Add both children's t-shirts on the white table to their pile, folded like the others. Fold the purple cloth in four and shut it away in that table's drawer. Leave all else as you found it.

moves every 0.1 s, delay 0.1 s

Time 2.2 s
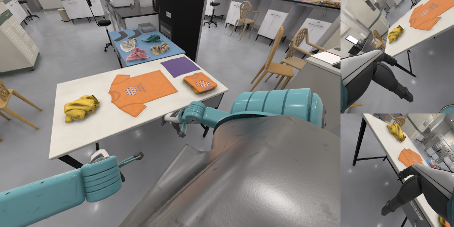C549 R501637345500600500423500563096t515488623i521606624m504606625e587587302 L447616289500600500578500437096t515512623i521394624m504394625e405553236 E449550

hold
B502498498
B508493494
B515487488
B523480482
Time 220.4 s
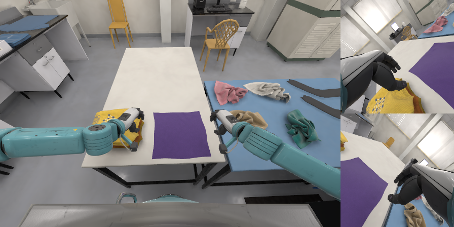C551 R548613328490595530486469594039t515520624i521574625m504574625e617581250 L465613330512595529481531407038t515480624i521427625m504426625e383562278 E500552

B507478515
B505484511
B503490507
hold
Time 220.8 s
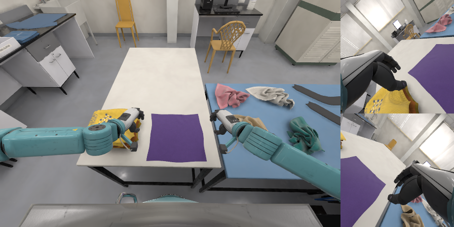C551 R548613328490595530486469594039t515520624i521574625m504574625e617581250 L465613330512595529481531407038t515480624i521427625m504426625e383562278 E500552

hold
hold
hold
hold
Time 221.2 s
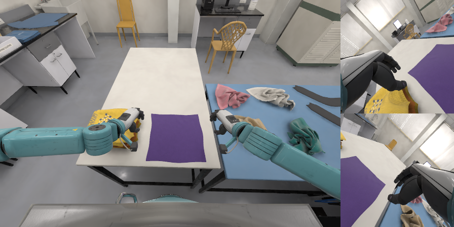C551 R548613328490595530486469594039t515520624i521574625m504574625e618581250 L465613330512595529481531407038t515480624i521427625m504426625e384562278 E500552

R498505503498501500500t500497500i500503500m500503500 L503505503498499501500t500503500i500497500m500497500
R494510507497502499500t500494500i500506500m500506500 L507510506497498501500t500506500i500494500m500494500
R492517512495503498500 L511517510495497502500
R491522515493504498500 L513522513493496503500
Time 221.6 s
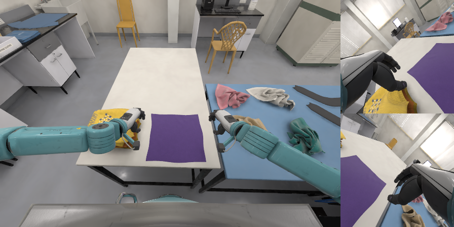C551 R547615329491596528487471595043t515518624i521576625m504576625e615583251 L467615331511596527482529406043t515482624i521424625m504424625e386563280 E500552

R490525515492504498500 L513525513492495503500
R490525514492504497500 L512525513492495503500
R491527513492504497500 L510526512492495503500e524507515
R493527512492504498500 L509527511492495503500
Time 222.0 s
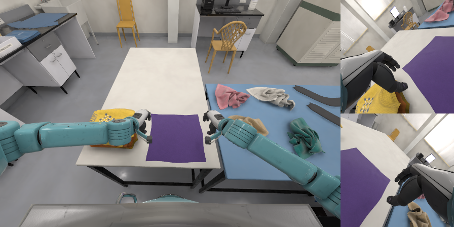C551 R543625334496598518492482598050t515514624i521579625m504579625e606590258 L471625336505598517487518402050t515486624i521421625m504420625e395568286 E500552

R495528511492504498500 L508528510492496503500
R496529510493504498500 L506529509493496502500
R497529508494504499500 L504529508494496501500
R497529507495503500500 L503529507495496500500
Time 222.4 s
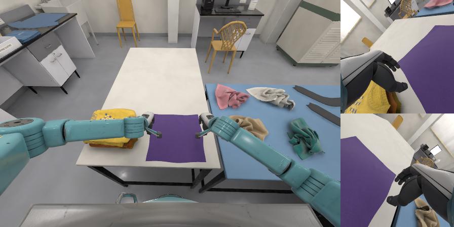C551 R541637339500600506497494600050t515514624i521579625m504579625e597594263 L475637340501600506493506400050t515486624i521421625m504420625e404572291 E500552

R498524505497502500500 L502524505497496500500
R499517503498502500500e495502504 L501517503498497500500e509505502
R500509501 L500509501
hold
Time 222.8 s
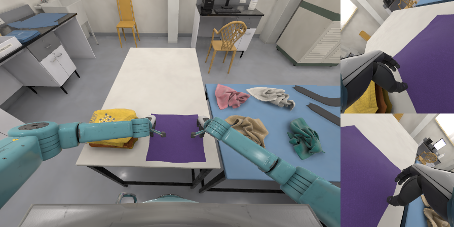C551 R540647341500600500501500600050t515514624i521579625m504579625e593596265 L476647342500600500499500400050t515486624i521421625m504420625e410576291 E500552

hold
R500500500
hold
R500501500 L500501500
R500503499 L500503500
R500506499 L500506499
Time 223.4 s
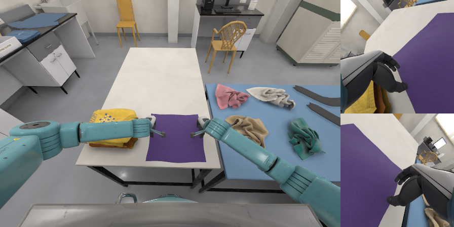C551 R540648341500600500502500600050t515514624i521579625m504579625e593595265 L475648342500600500499500400050t515486624i521421625m504420625e410576291 E500552

R500508499 L501508499
R499509499 L501509499
R499509499 L501509499
R500509498 L500508499
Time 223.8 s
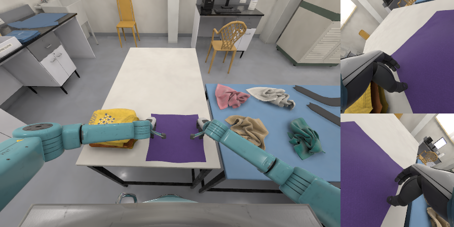C551 R540651341500600500502500600050t515514624i521579625m504579625e592596264 L476651342500600500499500400050t515486624i521421625m504420625e411577291 E500552

R500507499 L500506499
R500504499 L500504500
L500502500
R500500500
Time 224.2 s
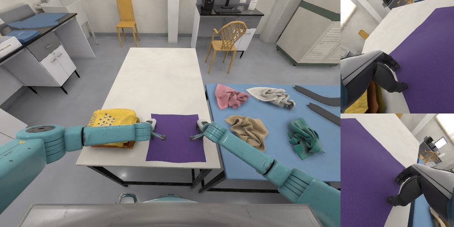C551 R540654340500600500502500600050t515514624i521579625m504579625e591597264 L476654341500600500499500400050t515486624i521421625m504420625e412578290 E500552

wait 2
R500501500 L500501500
R500502500 L500502500
R500503500 L500503500
R500504500 L500503500
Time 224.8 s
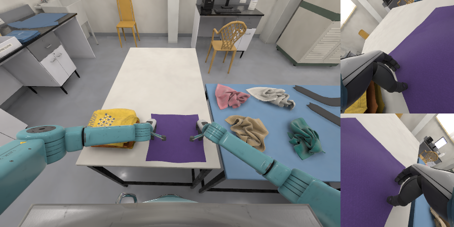C551 R540654340500600500502500600050t515514624i521579625m504579625e591597263 L476654341500600500499500400050t515486624i521421625m504420625e412579290 E500552

R500504500 L500503500
R500505500 L500504500
Rm500500501
R500504500t501501501 L500504500m501500501
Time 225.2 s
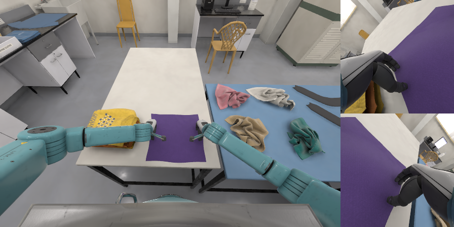C551 R540655341500600501502499600051t515514624i521579625m504579625e591597264 L476655342500600500499500400050t515486624i521421625m504420625e413579290 E500552

hold
R500504499
Rt501502500
Rm500501500 Lt501499501
Rt502502500 Li501499501
Rt501504500i500498500m500497500 Lt501497500i500502500m500502500
Rt501505500i500495500m500495500 Lt501495500i500505500m500505500
L500503500i500505500
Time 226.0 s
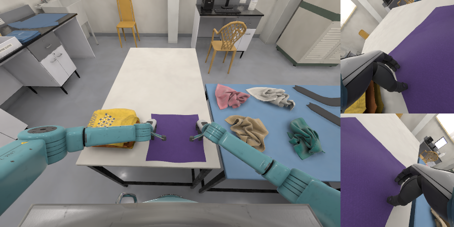C551 R540655341500600500502500600049t514514624i521579625m504578625e591597264 L476655342500600500499500400049t515486625i521422625m504422625e413579290 E500552

R500503500t501505500i500496500m500495500 Lt501495500i500505500m500505500
Ri500496500m500495500 Lt500495500i500505500m500505500
R501503500500500500500t501505500i500496500m500495500 Lt500495500i500506500m500505500
Rt500505500i500496500m500495500 L499504499t500495500i500505500m500505500
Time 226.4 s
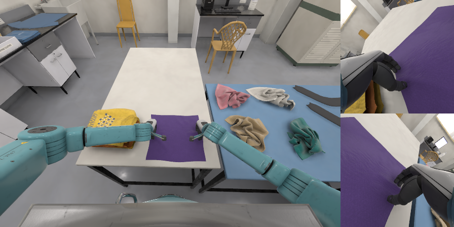C551 R540655340500600500501500600040t515517624i521573625m504572625e591597264 L476655342500600500499500400038t515482625i521428625m505428625e413579290 E500552

Rt500505500i500496500m500495500 Lt500495500i500505500m500505500
R500504500t500505500i500496500m500496500 Lt500494500i500506500m500505500
Rt500505500i500496500m500495500 L499503500t501494500m500505500
Rt501506500i500496500m500495500 Lt501494500i500506500m500505500
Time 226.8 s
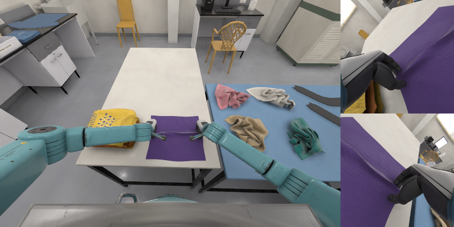C551 R540655340500600500501500600032t514520625i521568625m504566625e591597264 L476655342500600500499500400028t514477625i521434626m505434625e413579290 E500552

R501504500t501506499i500496500 Lt501494500i500506500m500505500
Rt501506499i500496500m500495500 L499504500t500493500i500506500m500505500
R501503500t500506500i500496500m500496500 Lt500493500i500506500m500505500
Ri500496500m500496500 Lt500493500i500506500m500505500
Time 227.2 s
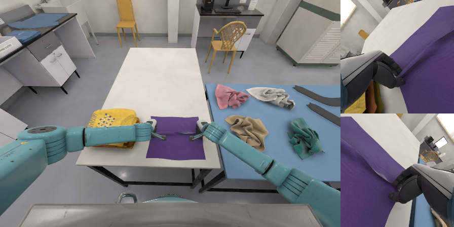C551 R540655340500600500501500600021t515526624i521563625m504560625e591597264 L476655342500600500499500400016t515472625i521441626m505440625e412579290 E500552

Rt500504500i500496500m500496500 L499503500t500493499i500506500m499505500
R501504500t500505500i500496500m500496500 Lt500492499i500507499m499505500
Rt500506500i500496500m500496500 Lt500493499i500507499m500505500
Ri500496500m500495500 Lt500495500i500506499m500505500
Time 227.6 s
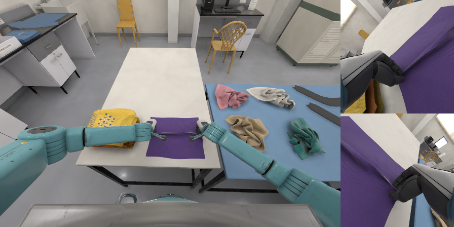C551 R540655340500600500501500600012t515530624i521558625m504555625e591597264 L476655342500600500499500400002t515464625i521448626m504446625e413579290 E500552

Rt500506500i500496500m500495500 L499504500t500494500i500505499m500506500
Rt500506500i500495500m500495500 Lt500499500m500506500
Rt500506500i500495500m500495500 Lt502484495i498511496m501506497
Rt500501500i500494500m500495500 Lt503470487i497519491m501510494
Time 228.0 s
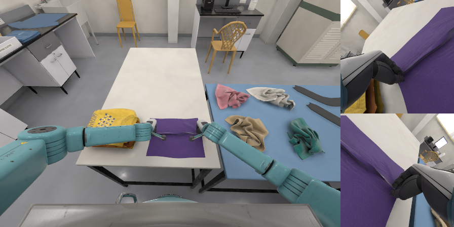C551 R540655341500600500501500600003t515534625i521554626m504551626e591597264 L476655342500600501499501400000t515465626i522450626m504451626e413579290 E500552

R501504499i500493499 L499504499t505460480i496525486m501512492
R501504499t500506499i500495499m500498499
Rt501520494i499491496m501495497
Rt503532487i498483492m501490494 Lt506465482i496525487
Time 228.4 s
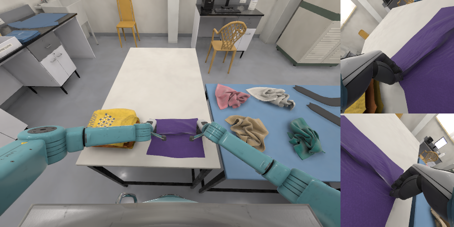C551 R540654341500600500501500600002t515533626i521551626m504549626e591597264 L476655342500600500499500400000t514460624i522451625m505452625e413579290 E500552

Rt504540480i497477487m501486492
Rt504538481 L499504500
hold
hold
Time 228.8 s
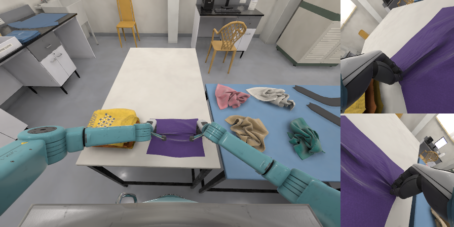C551 R540655340500600500501500600000t517536625i522551626m505548626e591597264 L476655342501600500499500400000t513460624i522451625m505451625e413579290 E500552

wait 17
R501499500 L499499499
R501493500500500500500 L498492499
R501483500501500500500i497477488 L498482500501500500500
R501476499502500500500 L499475501502500501500
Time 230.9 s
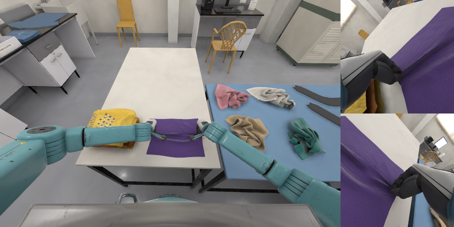C551 R540653340500600500501500600000t517537625i522551625m505549626e591597263 L476653341500600500499500400000t512459624i522452625m505451625e412579289 E500552

R501473500502500499500 L500473500502500501500
R502473501502500499500 L499473501502500500500e492488504
R501473501502500500500 L499472502503500500500e492487505
R501473501503500500500m500487492 L500472501503501500500
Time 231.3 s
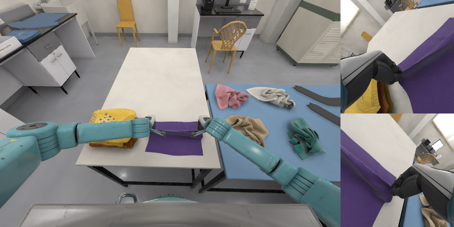C551 R540643340500600503502497600000t517537625i521550625m505548626e594595264 L475643341500600503499503400000t512459624i522452625m505451625e408575291 E500552

R502473502503501500500 L501473502503501500500
R501473503503501500500 L501473504503501500500
R501473505504501500500m501491494 L501473505503501500500
R501474506504501500500e503493508 L501474507504501500500
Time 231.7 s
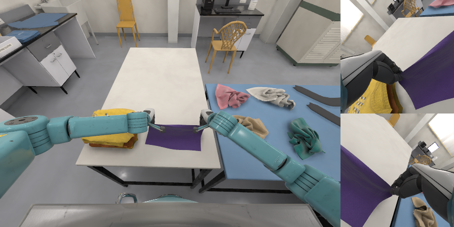C551 R540630341500600508503492600000t517539625i521551625m504543623e596593266 L476629343500600508497508400000t512459624i522452625m505451625e406569293 E500552

R502477510505501500500 L501477511505501500500
R502481515506501499500 L502481516506501500500
R502487520506500499500 L502487521506500500500e504492506
R502491524505500500500 L502491525505500500500
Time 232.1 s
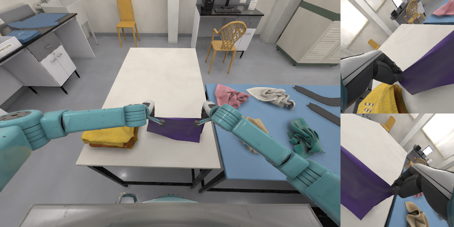C551 R541621346501599515504485599000t517540624i521551626m504543623e596591269 L476621347500599515496515401000t512459624i522452625m505451625e405567294 E500552

R502495525504500500500 L502495526504500500500
R502496526504500500500 L502496527504500500500
R502497526504500500500 L501498527504500500500
R502498525504500500500 L501499526504500500500
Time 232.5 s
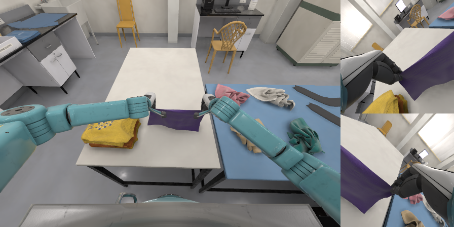C551 R542619356501598521504479598000t517540624i521551626m504543623e594590273 L477619358500598521496521402000t512459624i522452625m505451625e409565297 E500552

R501500521503500500500 L502499521503500500500
R501500515502500500500 L501499516502500499500
R501500508 L500500508
R500499502501500500500 L500500503501500500500
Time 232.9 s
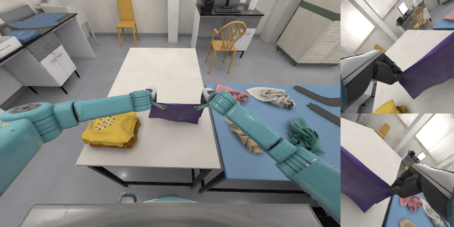C551 R542618365501597525504475597000t517540624i521551626m504543623e591589276 L478618368500597525496525403000t512459624i522452625m505451625e412565298 E500552

R500500500 L500500500
hold
hold
hold
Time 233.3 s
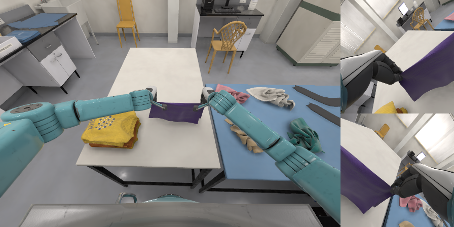C551 R543618366501597526504474597000t517540624i521551626m504543623e591589277 L478618368500597525496525403000t512459624i522452625m505451625e412565298 E500552

hold
hold
hold
hold
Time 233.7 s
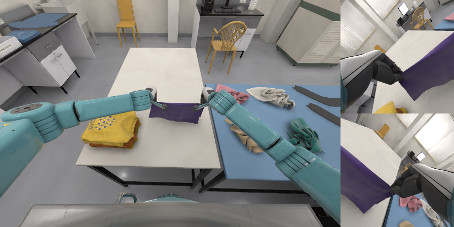C551 R542618366501597526504474597000t517540624i521551626m504543623e591589277 L478618368500597525496525403000t512459624i522452625m505451625e412565298 E500552

hold
hold
hold
hold
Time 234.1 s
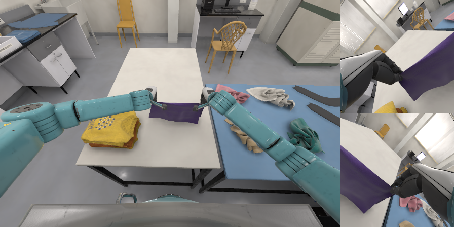C551 R542618366501597526504474597000t517540624i521551626m504543623e591589277 L478618368500597525496525403000t512459624i522452625m505451625e412565298 E500552

hold
hold
hold
hold
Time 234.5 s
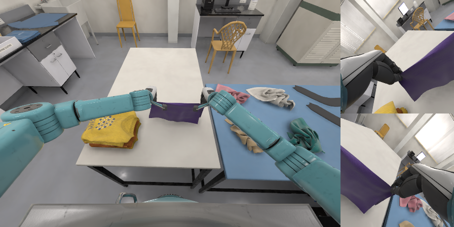C551 R543618366501597526504474597000t517540624i521551626m504543623e591589277 L478618368500597525496525403000t512459624i522452625m505451625e412565298 E500552

hold
hold
hold
hold
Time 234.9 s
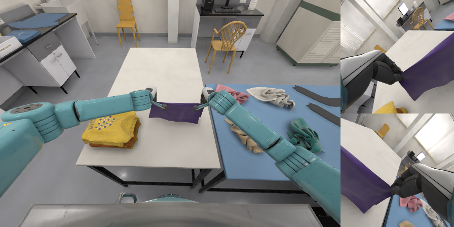C551 R543618366501597526504474597000t517540624i521551626m504543623e591589277 L478618368500597525496525403000t512459624i522452625m505451625e412565298 E500552

hold
hold
hold
R500496501 L500496501e499495502
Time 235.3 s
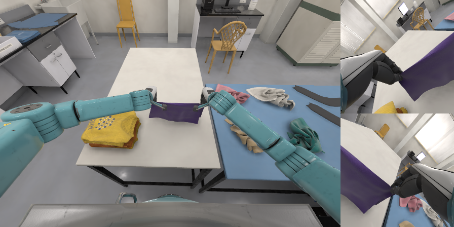C551 R543618366501597526504474597000t517540624i521551626m504543623e591589277 L478618368500597525496525403000t512459624i522452625m505451625e412565298 E500552

R500492501 L500493501e498493503
R500493499501500500500 L500494499501501499500
R500498495502500500500 L500499495502501499500
R500506490502500500500 L500505490503500500500
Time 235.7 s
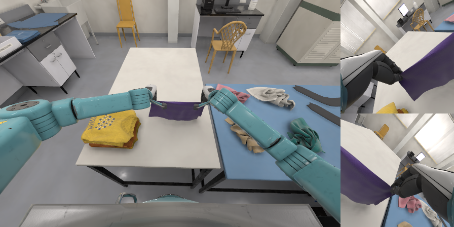C551 R542616366501596526504474596000t517540624i521551626m504543623e591588277 L478616368501596526496526404000t512459624i522452625m505451625e412563299 E500552

R500512487502500500500 L500511487
R500515485502500500500 L499515486502500500500
R500514485503500500500e506505486 L499515485503500500500
R499514485503500500500t503534482 L499514485504500500500
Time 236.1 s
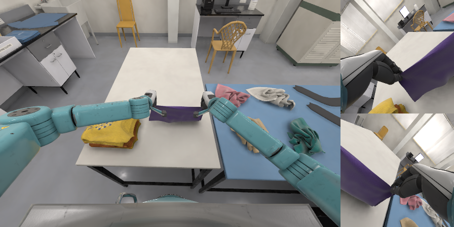C551 R542620360501596530504470595000t517540624i521551626m504543623e593591272 L478620363501596530496530405000t512459624i522452625m505451625e410567296 E500552

R499514485503500500500 L499514484503500500500
R499514484504500500500 L499514484503500500500
R500514484504500499500 L499514484504500500500
R500514484503500499500 L499514485504500500500
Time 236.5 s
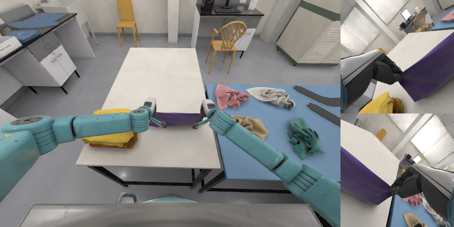C551 R542626354501594534504466594000t517540624i521551626m504543623e595594266 L478626357501594534496534406000t512459624i522452625m505451625e408572293 E500552

R500513485503500500500 L499514485503500500500e498509493
R499514485504500500500 L499514485503500499500e498508493
R499514485504500500500 L499514484504500499500
R499514484504500500500 L499514484504500500500
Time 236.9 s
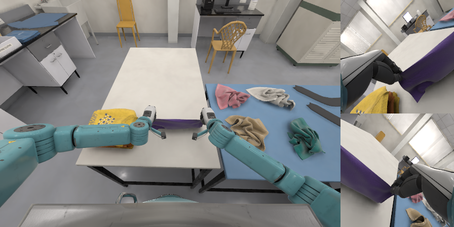C551 R542632348502592539503461592000t517540624i521551625m504543623e596597258 L477632350502592539496539408000t512459624i522452625m505451625e407576289 E500552

R500514484504500500500 L500514484504500500500
R500514485504500500500 L500514485504500500500
R500514485504500500500 L500514485504500500500
R499514484504500500500 L499514485504500500500
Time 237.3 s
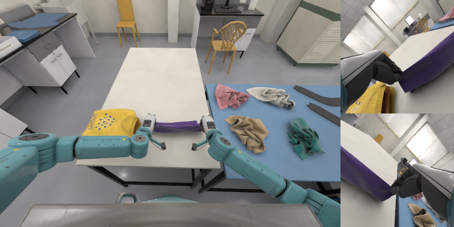C551 R542637342502590544504456590000t517540624i521551625m504543623e596599251 L477638344502590545496545411000t512459624i521452625m505451625e407581285 E500552

R499514484504500499500e500503486 L499514484504500500500i496523487
R499514484504500499500 L499514484504500500500
R500514485504500500500 L499514484504500500500e502508493
R500514484504500500500 L499513484504500500500
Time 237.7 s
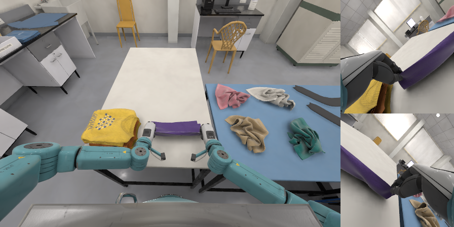C551 R541643335502587549503450587000t517540624i521551625m504543623e595600244 L477643338502587550496550413000t512459624i522452625m505451625e408586280 E500552

R500513484504500500500 L499513484504500500500
R499513483504500500500m501493496 L499513484504500500500
R499512484504500500500 L500513484504500500500
R500511487504500500500 L500510487504500499500
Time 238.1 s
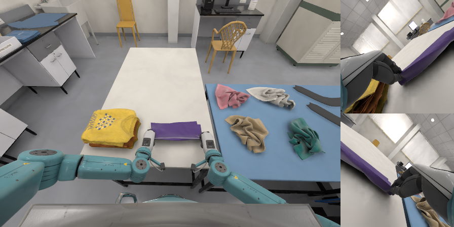C551 R541649328502583555503445583000t517540624i521551626m504542623e594602236 L476649330502583555496555417000t512459624i522452625m505451625e409590276 E500552

R500507491503500500500 L500507490
R500504495 L499504495501500500500
R500501498
hold
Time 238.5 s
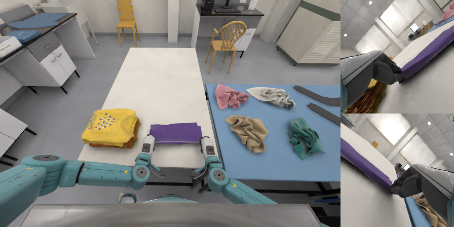C551 R541651325502582557503443582000t517541624i521551626m504542623e594602234 L476651328503582557496557418000t512459624i522452625m505451625e409592274 E500552

R500500500
hold
R500497503499500500500 L500497502
R500492506498500500500 L500492506498500500500
R501485511496500500500 L501485511496500500500
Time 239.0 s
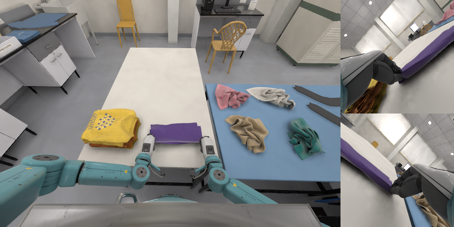C551 R541650326502582557503443582000t517541624i521551626m504542623e594602234 L476650328503582557496557418000t512459624i522452625m505451625e409592274 E500552

R501479516494500500500 L501478515494500500500e494486514
R501475519493500500500 L501474518493500501500e494483517
R501474519493500500500i497476488 L501473519493500501500e495482516
R501474519493500500500 L501474520493500500500e496483515
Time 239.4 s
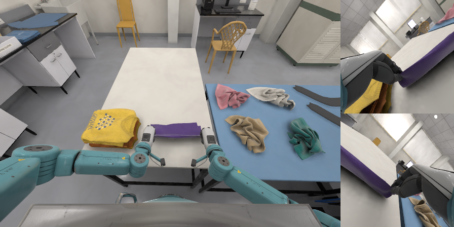C551 R541641332502587549503451587000t517541624i521551626m504542623e595601239 L477641334502587550496550413000t512459624i522452625m505451625e407587279 E500552

R501474520493500500500 L501474521493500500500e497483515
R501474521494500500500 L501474520494500500500e498484514
R500474520495500500500 L501474519495500500500e499484514
R500474519496500500500 L500474519496500500500e499484513
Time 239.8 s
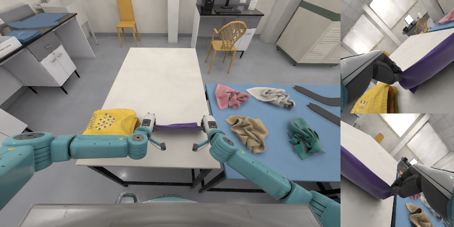C551 R542631340502591541503459591000t517541624i522551626m504542623e597599249 L477631342502591541496541409000t512459624i522452625m505451625e405580285 E500552

R501474518496500500500 L500473519496500500500e500484512
R501473519496500500500 L501473519496500500500e501483512
R501474520496500501500 L501474519496500500500e502483513
R501476521496500501500 L501476521496500500500e503484512
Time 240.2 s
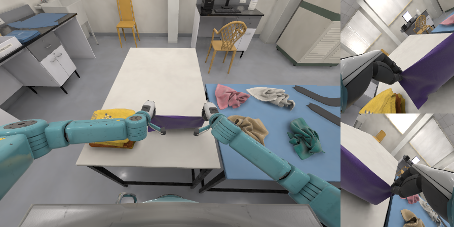C551 R542620348502593535503464593000t517541624i522551626m504542623e596596260 L477620350502593536496536407000t512459624i522452625m505451625e405573290 E500552

R501479524496500500500 L501479524496500501500e505484512
R501484527496500500500 L501484527496500501500e508486512
R501492530497500500500 L501491529497500500500e510489511
R501497531498500500500 L501497531497500500500
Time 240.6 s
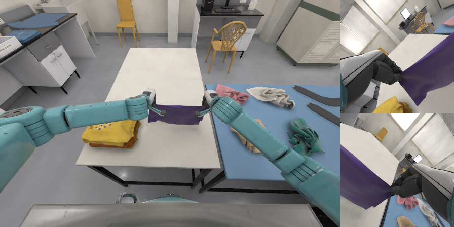C551 R542612358501595530503470595000t517541624i522551626m504542623e594592270 L478612360501595530496530405000t512459624i522452625m505451625e407566296 E500552

R501499532498500500500 L501499532
R501499532 L501500532499500500500
R502499532 L501500532
R501500531500500500500e489489519 L501500532499500500500
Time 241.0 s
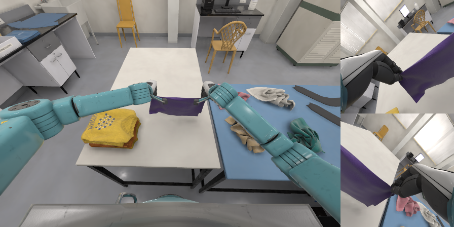C551 R543612371501596527503473596000t517541624i522551626m504542623e589588279 L478612374501596528496528404000t512459624i522452625m505451625e413564299 E500552

R502500531499500500500 L502499531
R501500528 L501499528
R501500522 L501500522e514494506
R501500514500500500500 L500500514500500500500
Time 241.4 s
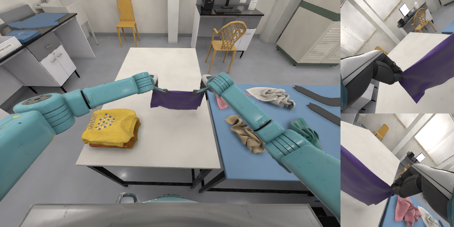C551 R543612384502597526503474597000t517541624i522551626m504542623e583583288 L479612387501596526496526404000t512459624i522452625m505451625e422561303 E500552

hold
hold
hold
R500500500
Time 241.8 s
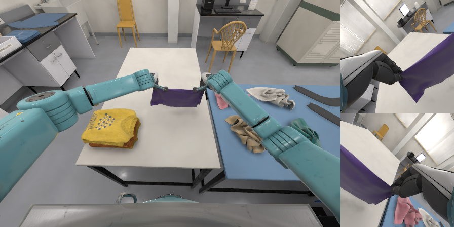C551 R543612386501597526503474597000t517541624i522551626m504542623e582582289 L479612388501596526496526404000t512459624i522452625m505451625e423560304 E500552

L500500500
hold
L500500499
hold
